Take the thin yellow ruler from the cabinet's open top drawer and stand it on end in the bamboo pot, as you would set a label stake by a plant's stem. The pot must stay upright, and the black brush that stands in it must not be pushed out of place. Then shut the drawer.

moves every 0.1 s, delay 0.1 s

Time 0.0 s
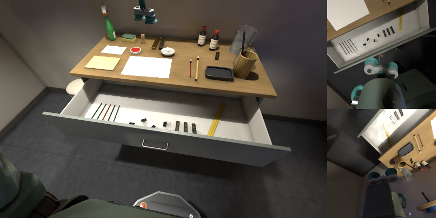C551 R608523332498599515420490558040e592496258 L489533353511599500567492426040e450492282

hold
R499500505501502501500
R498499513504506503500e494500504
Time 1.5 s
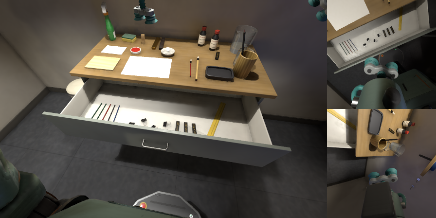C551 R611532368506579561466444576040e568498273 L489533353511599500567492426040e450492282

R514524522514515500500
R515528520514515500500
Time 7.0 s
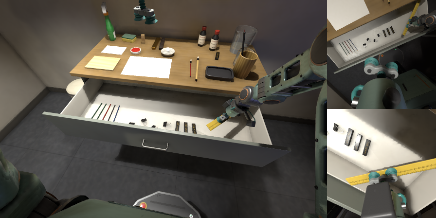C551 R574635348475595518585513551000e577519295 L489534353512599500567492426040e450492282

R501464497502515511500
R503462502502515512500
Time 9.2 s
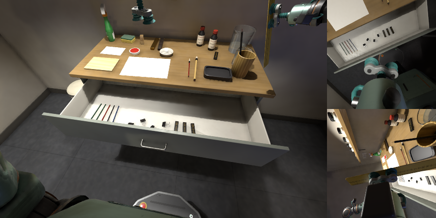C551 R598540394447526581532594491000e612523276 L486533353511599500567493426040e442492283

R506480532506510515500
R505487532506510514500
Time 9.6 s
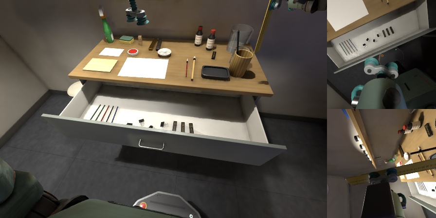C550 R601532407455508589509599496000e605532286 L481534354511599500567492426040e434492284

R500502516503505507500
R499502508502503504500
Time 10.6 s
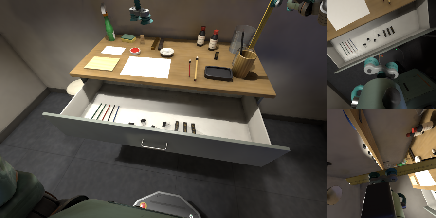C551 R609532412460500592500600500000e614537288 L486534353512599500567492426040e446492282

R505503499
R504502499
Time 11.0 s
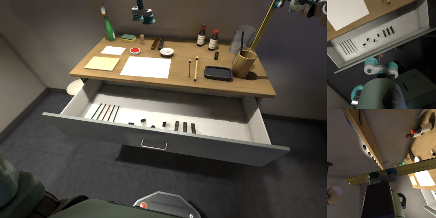C551 R610533411460499592499600500000e613538288 L487533353511599500567492426040e445492282

hold
hold
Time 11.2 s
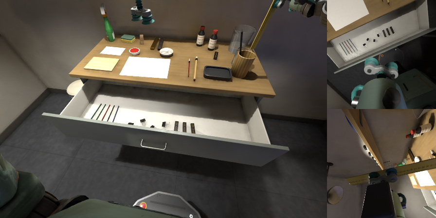C551 R609533412460499592499600500000e611537288 L486533353511599500567493426040e443492283

R495508500
R497517498
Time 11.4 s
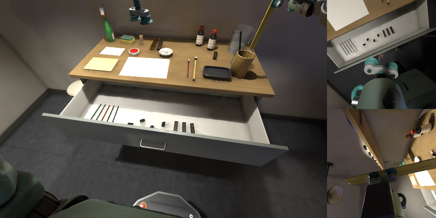C551 R608533412460499592499600500000e610537288 L484534353511599500567492426040e441492283

R498523497500500501500
R500525497
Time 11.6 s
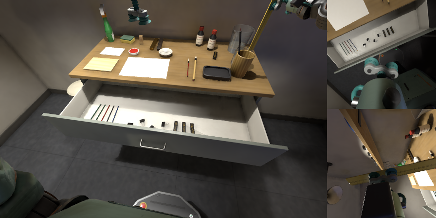C551 R608537411460499592499600500000e612538287 L484534354511599500567492426040e440492283

R500528498
R501529498501500500500
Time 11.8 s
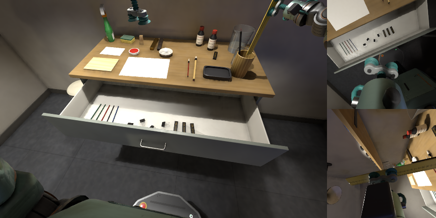C551 R609542411460499592499600500000e614540287 L484534353512599500567492426040e441492283

R502526498
R502520498501500501500
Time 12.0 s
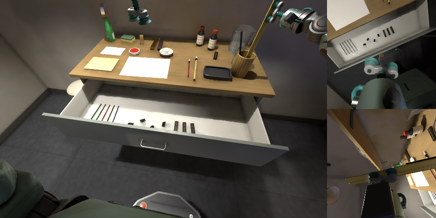C551 R610548410460499592499600501000e617542286 L485534353512599500567492426040e443492282

R502511499
hold
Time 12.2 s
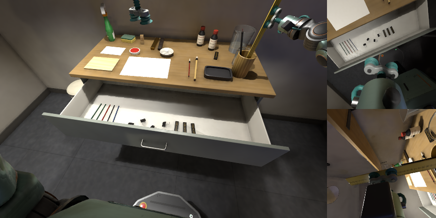C551 R611551410460498592498600502000e619544286 L486534353512599500567492426040e445492282

hold
hold
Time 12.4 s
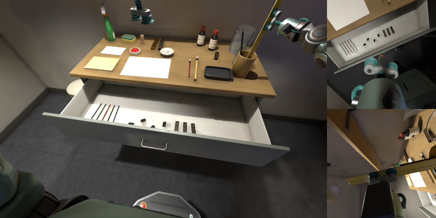C551 R612552410460498592498600502000e619544286 L487534353512599500567492426040e446492282

hold
hold
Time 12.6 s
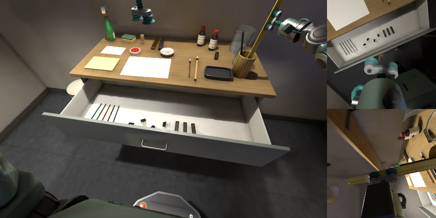C551 R612552410460498592498600502000e620544286 L487534353511599500567492426040e447492282

R497500500
R495500501
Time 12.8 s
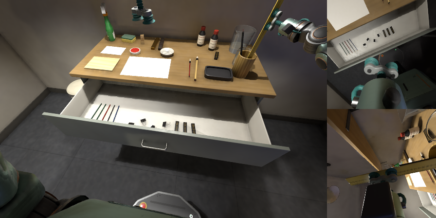C551 R612552410460498592498600502000e619544286 L487533353511599500567492426040e446492282

R494499501
R494499501
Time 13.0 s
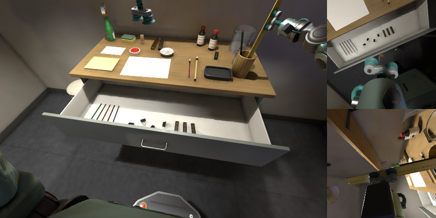C551 R611552410460498592498600502000e618544287 L487533353511599500567492426040e445492282

hold
hold
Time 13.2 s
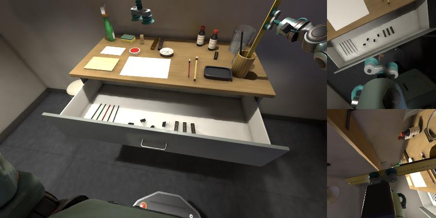C551 R610552410460498592498600502000e617543287 L486533353511599500567492426040e444492282

hold
R501509499
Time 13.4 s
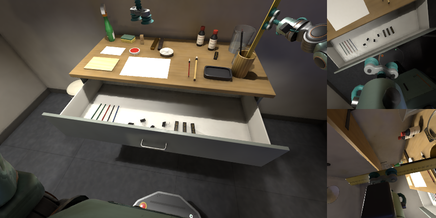C551 R610551410460498592498600502000e617543287 L486533353511599500567492426040e444492282

R504519497501500500500
R505526496
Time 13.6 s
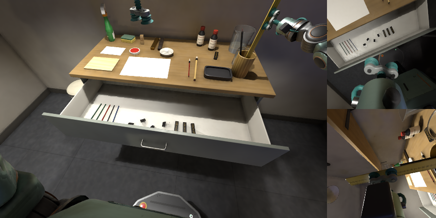C551 R610554410460498592498600502000e619545286 L486534353512599500567492426040e445492282

R504528496501500500500
R503526497501500500500
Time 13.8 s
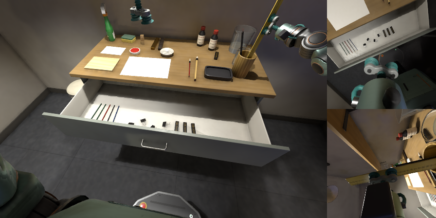C551 R612559409460497592498600503000e621548286 L486534353512599500567492426040e446492282

R502521498501500501500
R501511499
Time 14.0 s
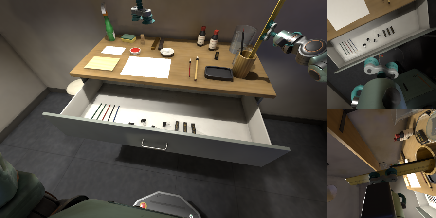C551 R613564408460496592498600503000e623550286 L487534353512599500567492426040e447492282

hold
hold
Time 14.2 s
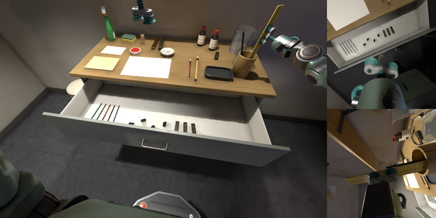C551 R614566408460496592498600504000e623551286 L488534353511599500567492426040e448492282

R499500500
hold
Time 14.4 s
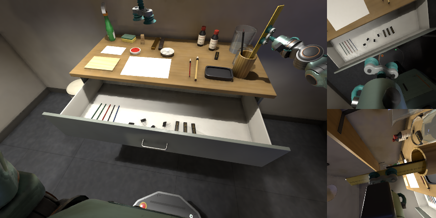C551 R614566408460496592498600504000e623551286 L488533353511599500567492426040e447492282

hold
hold
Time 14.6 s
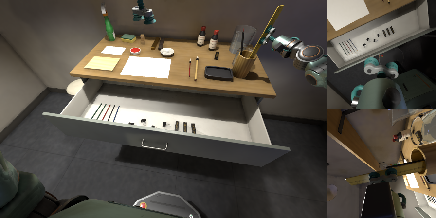C551 R613566408460496592498600504000e622551286 L487534353511599500567492426040e447492282

hold
R497499500
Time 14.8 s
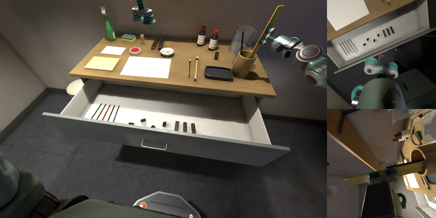C551 R613566408460496592498600504000e622551286 L487534353511599500567492426040e446492282

R496499500
hold
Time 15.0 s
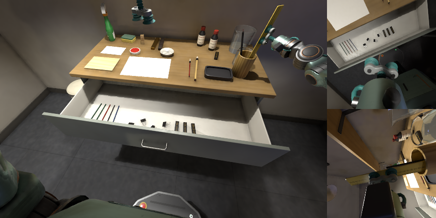C551 R613566408460495592498600504000e622551286 L487534353511599500567492426040e446492282

hold
hold
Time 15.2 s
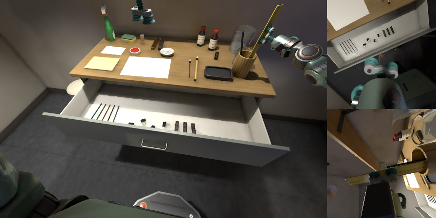C551 R612565408460496592498600504000e622551286 L487534353511599500567492426040e446492282

hold
R500501499
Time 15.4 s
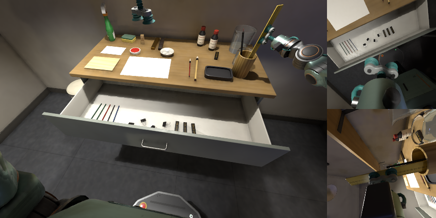C551 R613565408460496592498600504000e622551286 L487534353511599500567492426040e447492282

R502502497502500500500
R503502496503501501500
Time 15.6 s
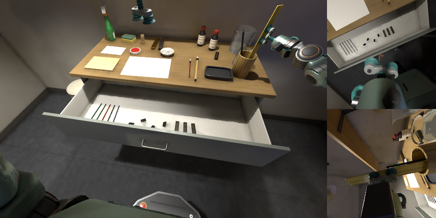C551 R613566407460495592498600504000e623551286 L487534353511599500567492426040e447492282

R503502495
R501503497501500501500
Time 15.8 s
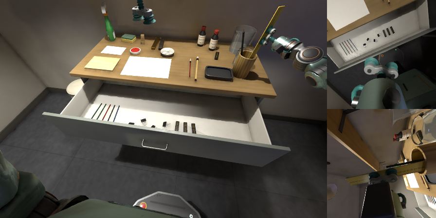C551 R614566406461493592497600506000e624551285 L488534353511599500567492426040e448492282

R500504499
R499505500
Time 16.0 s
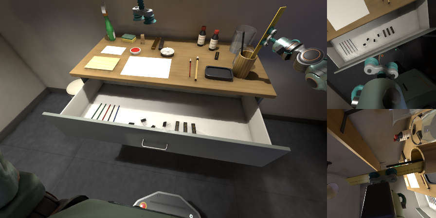C551 R614567406461492592496600507000e625552285 L488533353511599500567492426040e448492282

R499505500
R498505500
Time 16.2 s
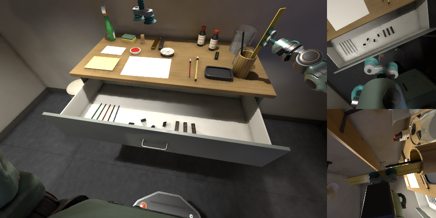C551 R614568406461492592496600507000e624553285 L488534353511599500567492426040e447492282

R498505501
R497505501
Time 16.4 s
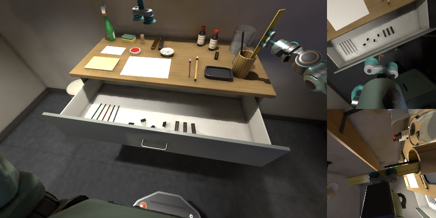C551 R614569406461492592496600507000e624553286 L487533353511599500567492426040e446492282

R497505500
R498500500
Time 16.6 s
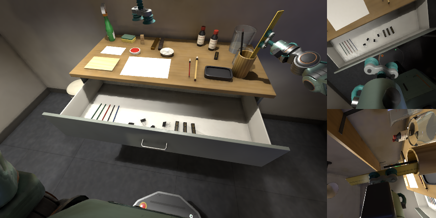C551 R613569406461492592497600507000e623553286 L487533353511599500567492426040e446492282

hold
hold
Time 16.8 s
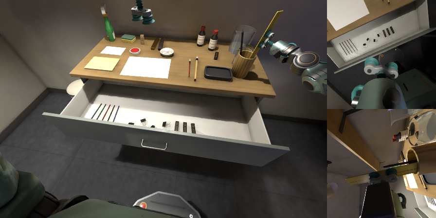C551 R613569406460492592497600507000e623553286 L487533353511599500567492426040e446492282

hold
hold
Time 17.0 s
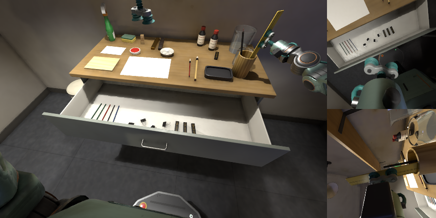C551 R614569406460492592496600507000e624553285 L487534353512599500567492426040e447492282

hold
R500501500500500500530
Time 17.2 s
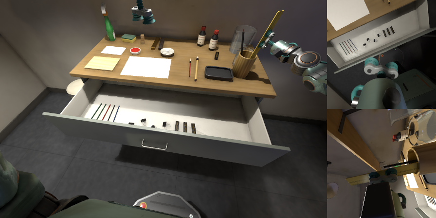C551 R614569406460492592496600507000e625553285 L487533353512599500567492426040e448492282

hold
hold
